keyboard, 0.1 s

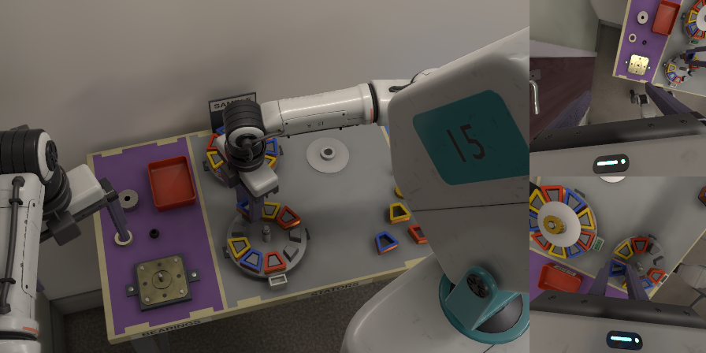R -40 1070 608, 0 100 0, 55 -1 -83, 34. L -279 856 404, 0 100 0, 82 0 57, 128. Camera 1140, -1 85 53, 100 1 0

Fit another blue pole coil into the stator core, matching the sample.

R> f1 x8
